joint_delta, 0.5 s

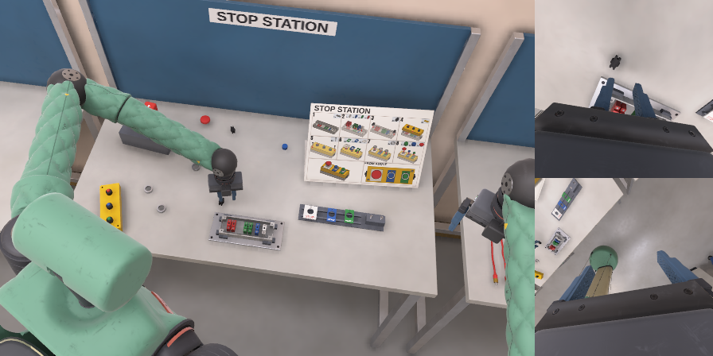R joints 129 75 -97 106 -71 116 -145, 604 -533 650, 0 0 -100, 0 -100 0, 110. L joints 82 48 -110 118 -108 70 -63, 628 177 72, 1 0 -100, 68 -74 1, 34. Torso joints 838. Base. Camera 1 -429 1525, 45 31 -84, 59 -80 2

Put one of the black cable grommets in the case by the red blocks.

R499501499500499499499500 L497517466482487465302500 T501 B500500500
